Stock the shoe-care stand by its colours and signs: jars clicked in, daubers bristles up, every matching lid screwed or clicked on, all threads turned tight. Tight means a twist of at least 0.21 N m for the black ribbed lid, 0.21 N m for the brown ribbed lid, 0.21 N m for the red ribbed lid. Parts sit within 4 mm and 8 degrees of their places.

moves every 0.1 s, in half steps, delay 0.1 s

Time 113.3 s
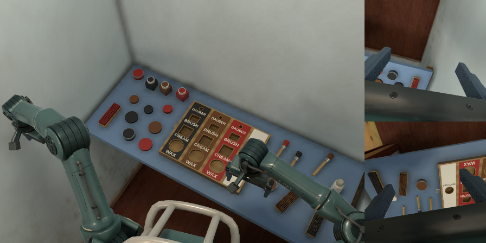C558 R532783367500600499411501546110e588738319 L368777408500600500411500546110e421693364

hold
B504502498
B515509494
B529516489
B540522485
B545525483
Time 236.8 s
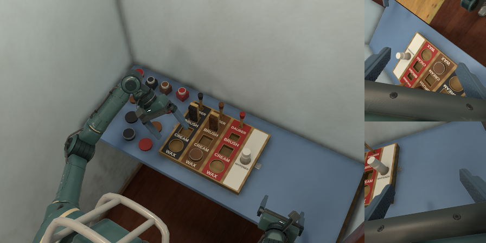C558 R561806361531554578589511456110e535832269 L471780415547577457418556511110e390778404

L418564519517522525500e439468495
L432550516512518520500e455474495
L453534512508512514500e472482496
L478518506e485488498
L494506501501502502500e495496499
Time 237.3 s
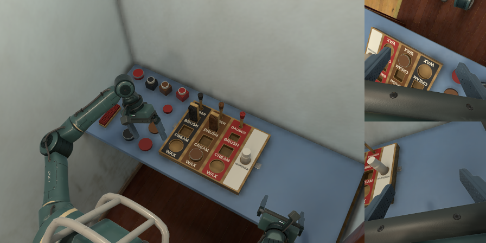C558 R561806361531554578589511456110e535832269 L453793419527588462414540531110e379772403

hold
hold
hold
hold
B504500500
B513500500
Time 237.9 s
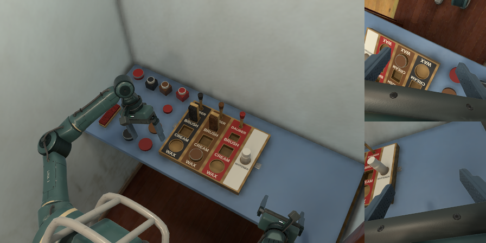C558 R561806361532554578589511456110e535832269 L453794419526589462414539531110e379772403

B526500500
B538500500
B548500500
B556500500
B561500500
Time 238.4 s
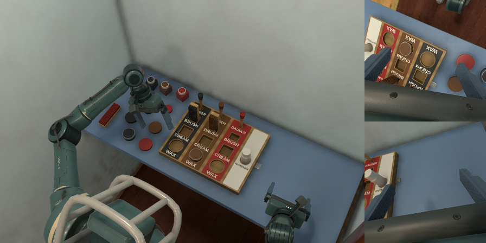C558 R571806377532554578589511456110e547832288 L463793435526589462414539531110e390772422

B562500500
B559500500
B554500500
B545500500
B535499500
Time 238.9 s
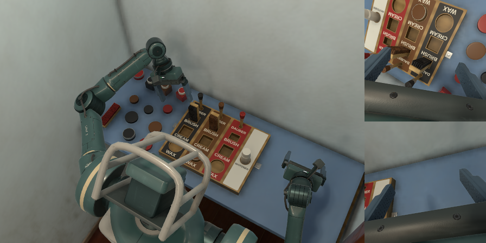C558 R588806405531555578589511456110e563832314 L480794463526588461414539531110e407772449

B522499500
B509500500
hold
hold
hold
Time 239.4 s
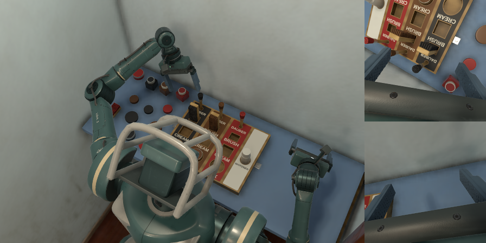C558 R592806412531554578589511456110e566832319 L484794470526588462414539531110e410772454

hold
hold
hold
R498504504501494502500 L497512511505504501460
R494510506500488504500 L497524525512508504460
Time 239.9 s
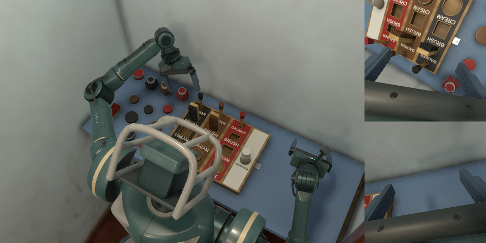C558 R592806412530554578590511458110e566832319 L484795470526589463414538533109e410772454

R491516508501482506500 L493538539519512507460
R490518511501476506500 L491548547524518509461
R490518511501474506500 L490554553526520508500
R488518512502476508500 L491554555527520509500
R492516510501482506500 L489554556526518512500
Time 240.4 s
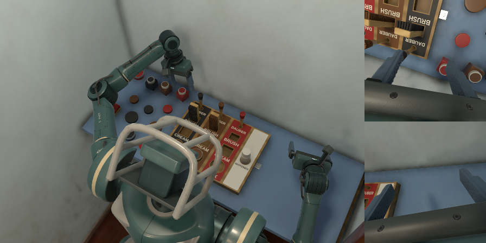C558 R589811415509555583596518478110e567831316 L481808484514597480418523553064e413773454

R496510505500488504500 L491554555524518513500
R497504502 L490560553523520512500
L491562550522518513500
L493554535515512510500
L497540518509508504500
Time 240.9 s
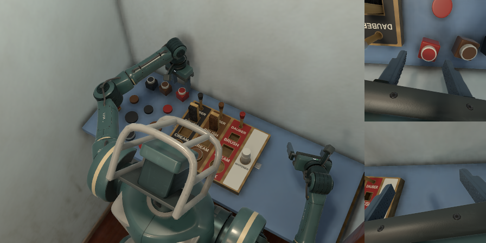C558 R588812416504555584597520483110e567831315 L479824497501600498427502568061e417777454

L498520508
L499506503
hold
hold
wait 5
L500512500501502502500
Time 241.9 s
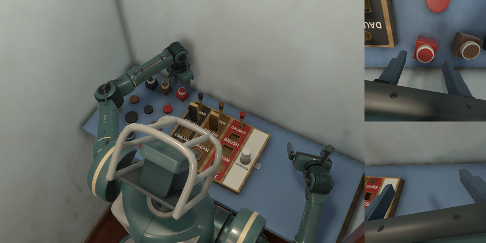C558 R588812415504555584597520483110e567831315 L479826498501600500428501570061e417778454

L500526500
L500538500498502501500
L500542500e501510497
L502536499500502500500
L500524500
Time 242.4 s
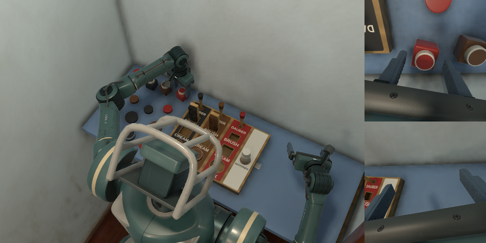C558 R588812416504555584597520483110e567831315 L479835498500600500429500571061e418780454

L500512500
hold
hold
L500500500500500500467
hold
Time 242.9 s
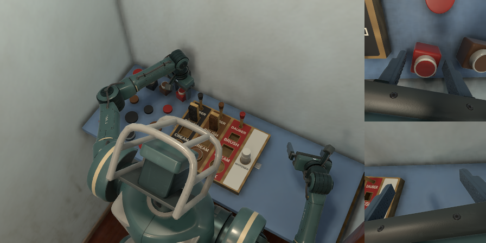C558 R588812415504555584597520483110e567831315 L479837498500600500430500571060e418781454

hold
hold
hold
hold
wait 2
L496482493
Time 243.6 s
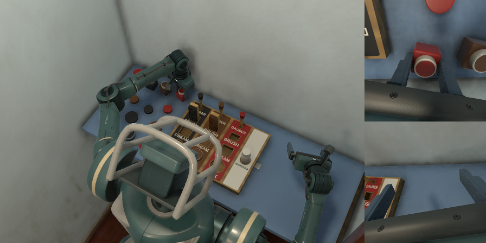C558 R588812415504555584597520483110e567831315 L479837498500600500430500571041e418781454

L491460485
L482434471
L475418459
L473408451
L477408446
